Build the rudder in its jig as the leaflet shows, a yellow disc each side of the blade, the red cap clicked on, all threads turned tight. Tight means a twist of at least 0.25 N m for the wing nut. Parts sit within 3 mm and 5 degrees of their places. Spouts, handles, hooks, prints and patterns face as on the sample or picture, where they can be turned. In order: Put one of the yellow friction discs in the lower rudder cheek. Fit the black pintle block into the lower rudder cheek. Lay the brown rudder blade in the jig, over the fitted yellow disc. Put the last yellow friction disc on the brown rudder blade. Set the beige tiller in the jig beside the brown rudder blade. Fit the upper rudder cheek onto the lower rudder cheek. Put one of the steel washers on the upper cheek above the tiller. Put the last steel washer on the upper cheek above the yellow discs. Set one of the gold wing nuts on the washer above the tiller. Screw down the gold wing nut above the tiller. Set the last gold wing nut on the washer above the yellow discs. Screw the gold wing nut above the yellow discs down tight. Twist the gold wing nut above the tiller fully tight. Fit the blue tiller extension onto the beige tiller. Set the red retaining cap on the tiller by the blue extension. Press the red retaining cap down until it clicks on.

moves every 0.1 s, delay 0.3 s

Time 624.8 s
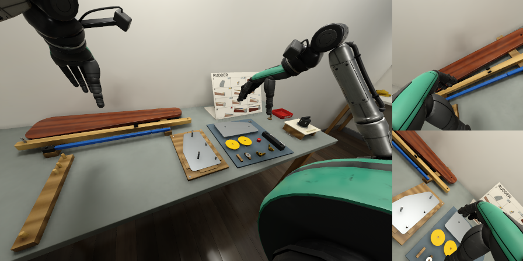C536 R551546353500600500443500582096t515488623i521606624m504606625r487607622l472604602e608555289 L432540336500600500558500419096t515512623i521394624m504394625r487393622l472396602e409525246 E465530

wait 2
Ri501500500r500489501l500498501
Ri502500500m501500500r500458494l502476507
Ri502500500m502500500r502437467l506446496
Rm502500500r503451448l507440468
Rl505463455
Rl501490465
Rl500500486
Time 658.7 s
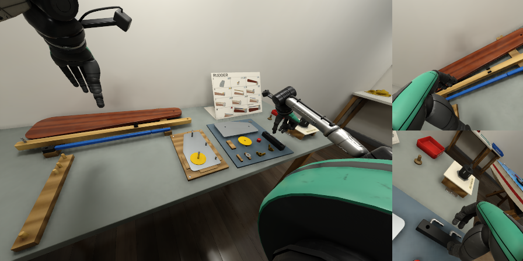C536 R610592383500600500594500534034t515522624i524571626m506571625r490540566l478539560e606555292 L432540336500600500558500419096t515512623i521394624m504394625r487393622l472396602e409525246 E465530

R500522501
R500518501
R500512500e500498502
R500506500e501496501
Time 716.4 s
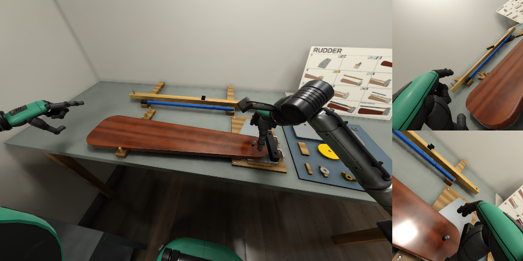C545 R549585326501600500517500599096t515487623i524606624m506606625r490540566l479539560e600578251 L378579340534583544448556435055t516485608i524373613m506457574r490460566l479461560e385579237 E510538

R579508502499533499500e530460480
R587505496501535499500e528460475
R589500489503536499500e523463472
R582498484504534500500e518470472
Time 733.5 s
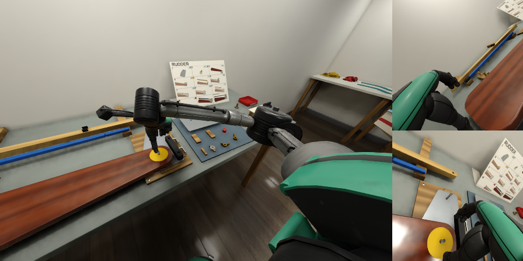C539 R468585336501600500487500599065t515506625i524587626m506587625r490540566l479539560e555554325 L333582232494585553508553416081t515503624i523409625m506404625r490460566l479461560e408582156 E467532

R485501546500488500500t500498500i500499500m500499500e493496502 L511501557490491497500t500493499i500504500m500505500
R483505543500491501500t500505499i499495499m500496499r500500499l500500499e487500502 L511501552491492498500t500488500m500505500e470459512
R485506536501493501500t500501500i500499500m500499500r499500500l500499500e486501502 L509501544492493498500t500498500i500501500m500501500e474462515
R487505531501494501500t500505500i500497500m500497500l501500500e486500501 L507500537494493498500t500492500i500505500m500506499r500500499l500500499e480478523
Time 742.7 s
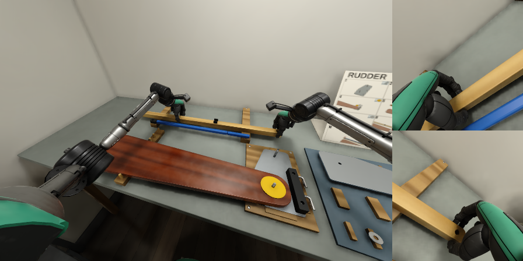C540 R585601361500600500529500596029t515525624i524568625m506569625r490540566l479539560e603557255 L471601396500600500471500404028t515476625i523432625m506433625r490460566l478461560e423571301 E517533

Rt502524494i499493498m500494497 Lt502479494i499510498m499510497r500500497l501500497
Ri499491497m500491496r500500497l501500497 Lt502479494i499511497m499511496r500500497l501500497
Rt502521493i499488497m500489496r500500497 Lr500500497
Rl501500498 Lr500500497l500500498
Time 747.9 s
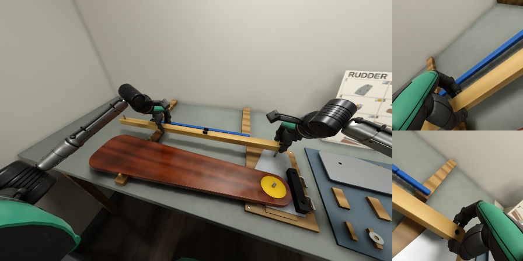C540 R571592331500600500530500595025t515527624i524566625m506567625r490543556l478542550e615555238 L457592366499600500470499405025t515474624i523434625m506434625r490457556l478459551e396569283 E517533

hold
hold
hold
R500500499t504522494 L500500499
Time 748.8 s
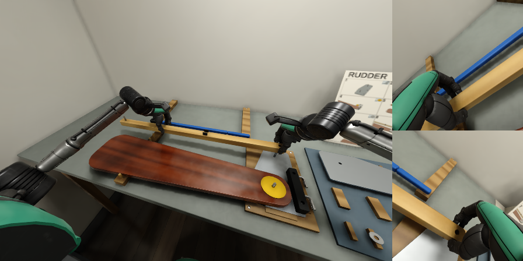C540 R571593331500600500530500595025t515527625i524566625m506567625r490543556l478542550e615555238 L458594366499600500470499405025t515474624i523434625m506434625r490457556l478459551e395570282 E517533

R499504500 L500503500
R499503499 L501502500
R500501499
hold
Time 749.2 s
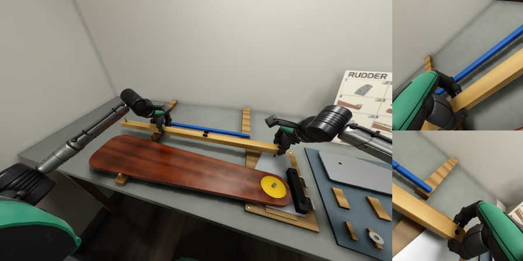C540 R571595331500600500530500595025t515527625i524566625m506567625r490543556l478542550e615556238 L458596366499600500470499405025t515474624i523434625m506434625r490457556l478459551e395570282 E517533

hold
R499501499 L500501499
R499504500 L500503499
R499508500 L500507499
R500510499 L500509499
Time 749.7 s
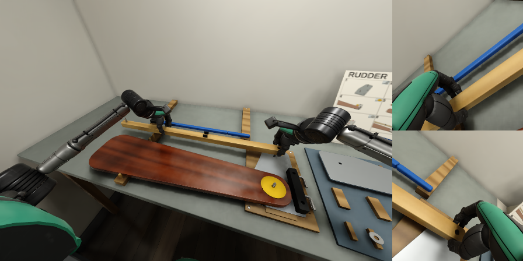C540 R571596331500600500530500595024t515527625i524567625m506567625r490543556l478542550e615556237 L458597366499600500470499405025t515474624i523434625m506434625r490457556l478459551e395570282 E517533

R500510499 L501509499
R500508499 L501507499
R499505499 L500505499
R499503500
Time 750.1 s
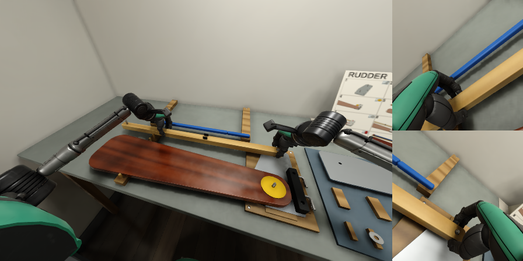C540 R571599331500600500530500595025t515527625i524567625m506567625r490543556l478542550e615558237 L457600366499600500470499405025t515474624i523434625m506434625r490457556l478459551e395571281 E517533

L500500499
hold
hold
Rt502511497i499494498m500495498 L500501500t501489498i499506499m500505499
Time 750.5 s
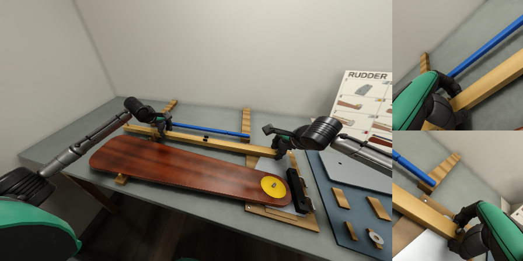C540 R571602331500600500530500595024t515527625i524567625m506567625r490543556l478542550e614559237 L457603366499600500470500405025t515474624i523434625m506434625r490457556l478459551e395572280 E517533

Rt500501500i500499500m500499500 Lt501500500i500501500m500501500
Rt500499500i500501500m500501500 Lt500501500i500499500m500499500
Rt500499500i500501500m500501500 Lt500501500i500498500m500498500
R500500499t500498500i500502500m500502500 Lt500501500i500497500m500497500
Rt500498500i500503500m500503500 Lt500502500i500497500m500497500
Rt500492500i500508500m500508500r500500503l501498503 Lt500507500i500493500m500493500r500502504l500501503
Ri500506500m500506500r500499503l500499503 Lt500505500r500501504
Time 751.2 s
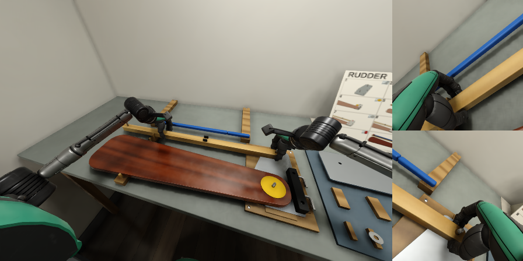C540 R571602331500600500530500595029t515525625i524569626m506569625r490543556l478542550e614559237 L458603366499600500470499405029t515476625i523432626m506432625r490457556l478459551e395572280 E517533

Rt500495500m500503500r500498507l501498505 Lm500495500r500502507l501502506
Rr500499504l500499503
Rl501498503 Lr500500503l500500503
Rr500500502l501499503 Lr500500502l500500502
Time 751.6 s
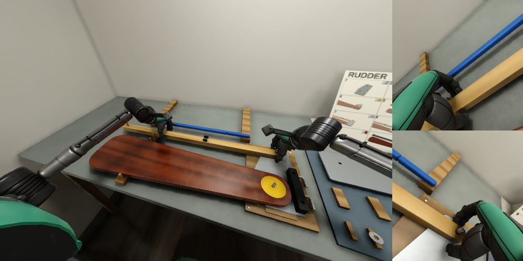C540 R571603331500600501530500595041t515519625i524575626m507576626r490542558l478541553e614559237 L458603366499600500470499405040t515481625i523426626m506426625r490458559l478459553e395572280 E517533

R500499500 Lr500500502
Rr500500502
R500498500r500500502l500500501 L500498500r500500502l501500501
R500497500l500500501e501495501 L500496500
R500491500t500501500 L500491499
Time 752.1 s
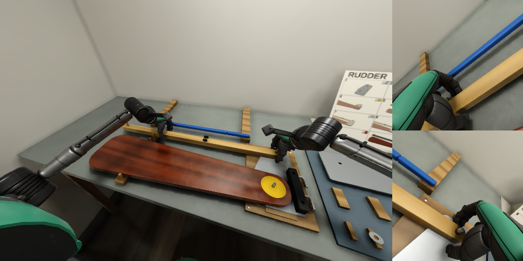C540 R571602331500600500530500595044t515517625i524576626m507576626r490541564l479539558e614559237 L458603366499600500470499405043t515482625i523425626m506424625r490459565l478461559e395572280 E517533

R500483500r500499501 L500483499
R500475500 L500476500
R500470500 L500471500
R499472499 L500472500
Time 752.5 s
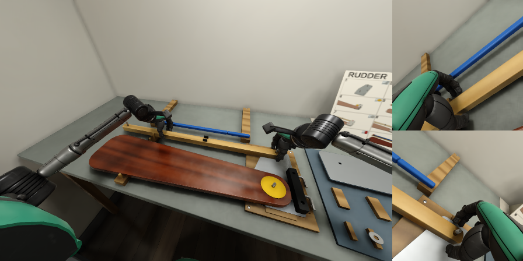C540 R571600331500600500530500595043t515518625i524576626m507576626r490541565l479539559e615557237 L458600366499600500470499405043t515482625i523425626m506424625r490459566l479461559e395572281 E517533

R499479499 L500479500
R500488500 L500488500
R500495500 L500495500
hold
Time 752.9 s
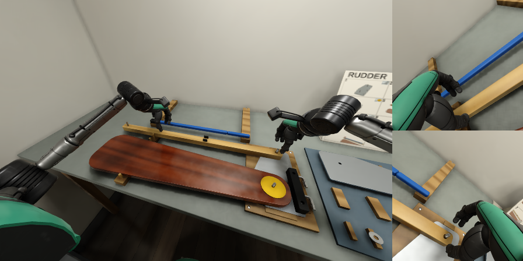C540 R571588331500600501530499595043t515518625i524576626m507576626r490540566l479539559e615554239 L458589366499600500470500405043t515482625i523425626m506424625r490459566l479461559e396569283 E517533

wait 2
Rt500497500i499504501m499496498
Rt500488501i497514501m499482487
Rt500478500i494523500m499470468
Rt500475498i494523498m500475459
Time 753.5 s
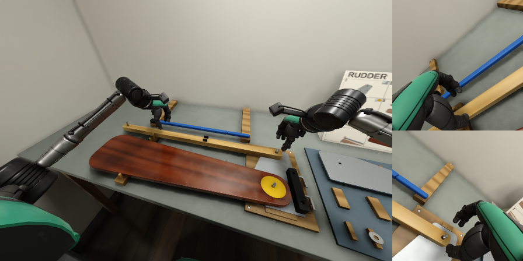C540 R571586331500600500530500595043t515518625i524576626m506576625r490540566l479539559e615553239 L458587366499600500470499405043t515482625i523425626m506424625r490459566l479461559e396568284 E517533

Rt500482497i494515496m501487468
Ri497506498m501497485
Rm501499494
Rm500501495
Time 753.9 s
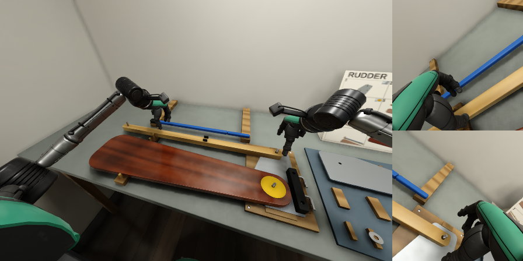C540 R571586331500600500530500595064t515494624i518602625m505544587r490540566l479539559e615553239 L458587366499600500470499405043t515482625i523425626m506424625r490459566l479461559e396568284 E517533

hold
hold
hold
Li500499500
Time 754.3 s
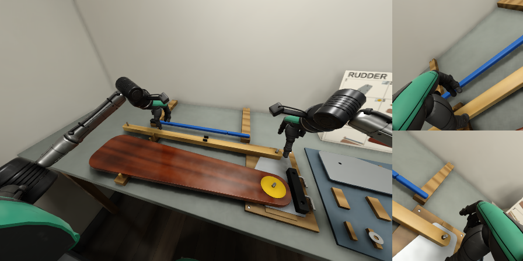C540 R571586331500600500530500595071t515488623i515605624m506544575r490540566l479539559e615553239 L458587366499600500470499405043t515482625i523425626m506424625r490459566l479461559e396568284 E517533

Lt500503501i500495501m500504498
Lt500512501i497485501m499518488
Lt500522500i495477500m499530468
Lt500524498i494478498m500525459
Lt500518497i494486496m501513468
Lm501503485
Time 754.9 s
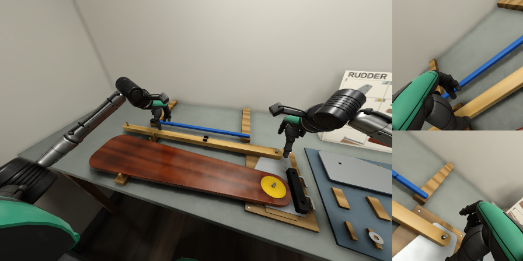C540 R571586331500600500530500595071t515488623i515605624m506544574r490540566l479539559e615553239 L458587366499600500470499405049t515490626i522414627m505438617r490459566l479461559e396568284 E517533

Lm501501494
Li500496499m500500495
hold
hold
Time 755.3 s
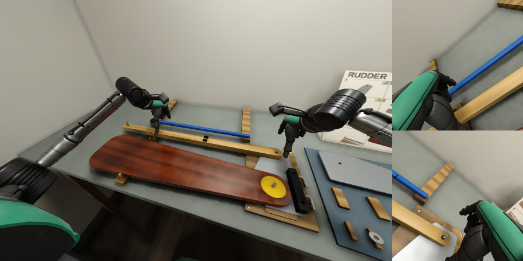C540 R571586331500600500530500595071t515488623i515605624m506544574r490540566l479539559e615553239 L458587366499600500470499405068t515511623i515398625m506457579r490459566l479461559e396568284 E517533

hold
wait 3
R500497500t500507502i499498501 L500496500t500492502i500502501
R500495500t500513501i499492501 L500494500t500486501i500508501
R500496500t501515500i500489501 L500495500t501485499i500512501
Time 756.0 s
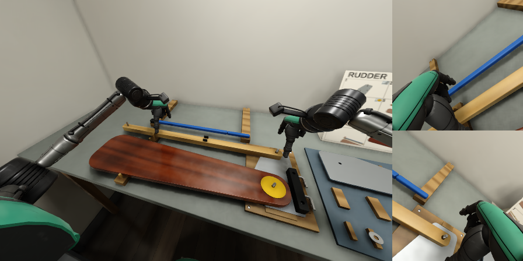C540 R571586331500600500530500595071t515488623i515605624m506544574r490540566l479539559e615553239 L458587366499600500470499405071t515512623i515395624m506457574r490459566l479461559e396568284 E517533

Rt500512496i500487498 Lt500488494i500512498
Rt500510489i500488491 Lt500489487i500512491
Rt501511484i501487484 Lt500489485i500513483
Rt500507488i501490485 Lt500495491i501510485
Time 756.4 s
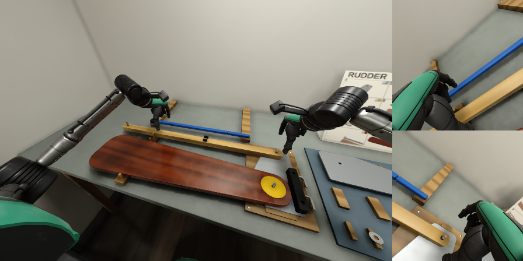C540 R571585331500600500530500595055t515501624i515596625m506544574r490540566l479539559e615552239 L458585366499600500470499405053t515499624i515404625m506457574r490459566l479461559e396568285 E517533

Rt500505493i500497493 Lt500496494i500503492
Rt499501499i499501501 Lt500500499i500499501
Rt500506499i500496500m500500499r500500499l500501499 Lt501493498i501505499m500500498r500500498l500500499 B501498498
Rt500501499i500498498m500499500r499500500l500501501 Lt500499499i500502499m500499500r500501500l500500501 B503489488
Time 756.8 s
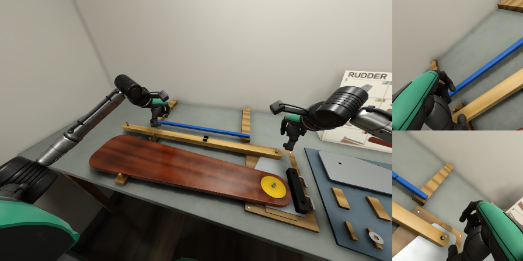C540 R571585331500600500530500595031t516515609i516578609m506544574r490540566l479539559e615552239 L458585366499600500470499405030t516485609i516423608m506457574r490459566l479461559e396568285 E517533

Rt501504499i501495498m500500499r500500499l500501500 Lt500496500i500504499m500500499r500500499l500500499 B506474473
Rt500499499i500500499 Lt500502500i500498500m500500501r500500501l500500501 B509459460
Ri500501500m500500501r500500501l500499500 B511451452
Rt500498500r500500501l500499501 B511450450
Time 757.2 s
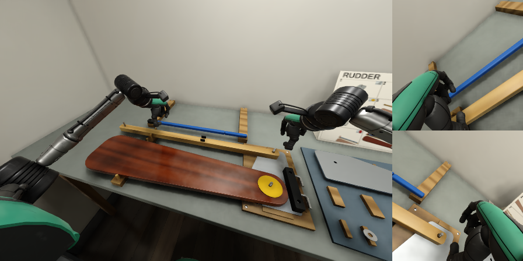C540 R571585331501600500530499595026t516518607i516576608m506544574r490540566l479539559e615552241 L458586366500600500470500405026t516482607i516425608m506456574r490460566l479461559e396568284 E517533

B509455454
B507467466
B504483482
hold
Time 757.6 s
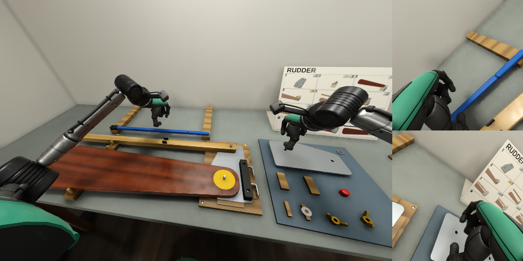C540 R571585331499600500530500595027t516518607i516576608m506544574r490540566l478539559e613552239 L457585366499600499470499405028t516483607i516423608m506457574r490460566l478461560e395568285 E517533

hold
hold
hold
hold
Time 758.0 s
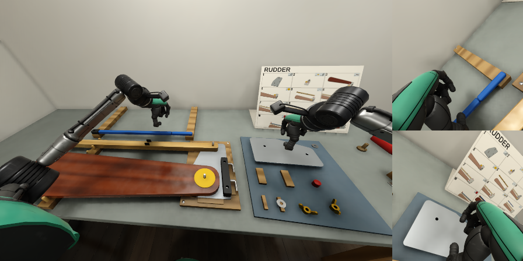C540 R571585331499600501530500595027t516517607i516576608m506543575r490540566l478539560e614552239 L457585366499600500470499405028t516483607i516423608m506457574r490460566l478461560e395568285 E517533

hold
hold
hold
hold
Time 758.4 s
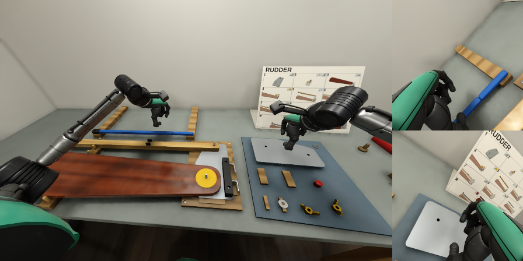C540 R571585331500600500530500595027t516517607i516576608m506543575r490540566l478539560e614552239 L457585366499600500470499405028t516483607i516423608m506457574r490460566l478461560e396568285 E517533

R501500499
R506499498499502501500
R513499497498505503500
R522498496497509506500
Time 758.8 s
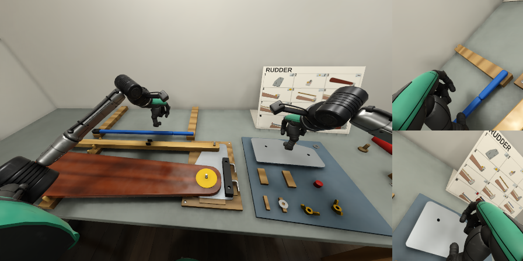C540 R571585331500600500530500595027t516517607i516576608m506543575r490540566l478539560e615552239 L458585366499600500470499405028t516483607i516423608m506457574r490460566l478461560e397568285 E517533

R532498494496512508500
R540498491496515510500
R546498489496518512500
R548498489496519513500
